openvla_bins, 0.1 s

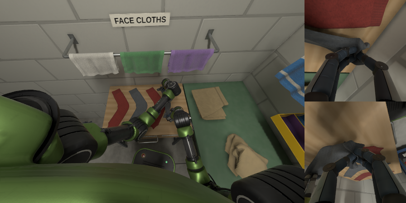R 124 109 796, -29 30 91, -50 77 -41, 0, tips 0 -7 145, 12 5 146, -12 5 146. L 107 -112 929, -1 14 99, -46 -88 12, 0, tips 0 9 145, 12 -4 146, -12 -3 146. Base. Head 14 60. Camera 1637, -1 -50 -87

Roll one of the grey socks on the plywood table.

127 128 128 128 128 128 0 128 128 128 128 128 128 128 128 128 127 128 128 128 128 128 0 128 128 128 128 128 128 128 128 128 123 148 128 128 128
